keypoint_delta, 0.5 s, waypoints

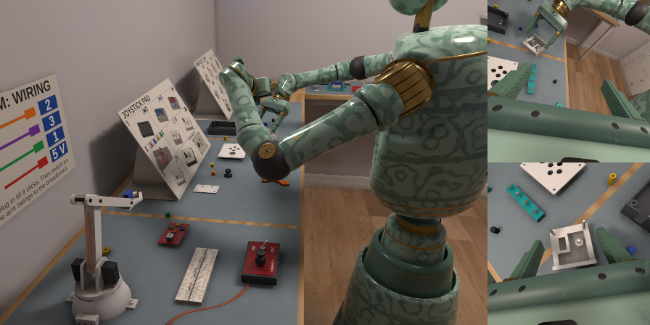R 83 518 1448, -48 72 -50, -73 -1 68, 83. L 63 325 1175, 42 46 78, 90 -29 -31, 110. Base. Camera 1372, 0 43 90, 100 1 0

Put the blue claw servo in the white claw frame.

R511468513500500499500500499 L500500500 B500500500
